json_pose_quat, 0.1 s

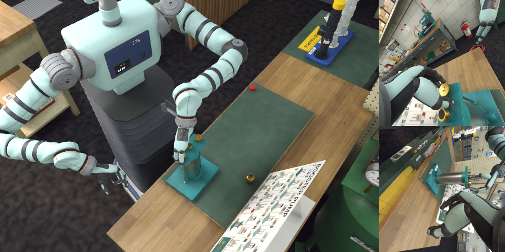R 397 -308 164, 55 -15 -82, 27 96 1, 32, tips 13 8 105, 13 70 106, 5 37 62. L 477 -87 234, -1 1 -100, -65 76 1, 37, tips 13 -15 104, 18 -65 105, 3 -64 105. Base. Camera 949 -385 1144, -48 35 -80, 64 76 -5
{"right": {"position": [0.397, -0.308, 0.164], "rotation": [0.299, 0.129, 0.945, -0.038], "gripper": 0.032, "thumb": [0.013, 0.008, 0.105], "index": [0.013, 0.070, 0.106], "middle": [0.005, 0.037, 0.062]}, "left": {"position": [0.477, -0.087, 0.234], "rotation": [0.004, 0.349, -0.937, -0.005], "gripper": 0.037, "thumb": [0.013, -0.015, 0.104], "index": [0.018, -0.065, 0.105], "middle": [0.003, -0.064, 0.105]}, "base": [0.000, 0.000, 0.000]}

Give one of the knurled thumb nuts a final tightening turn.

{"right": {"thumb": [0.013, 0.009, 0.105]}, "left": {"position": [0.477, -0.087, 0.235], "rotation": [0.005, 0.544, -0.839, -0.005], "gripper": 0.038, "thumb": [0.013, -0.014, 0.105], "middle": [0.003, -0.063, 0.105]}}
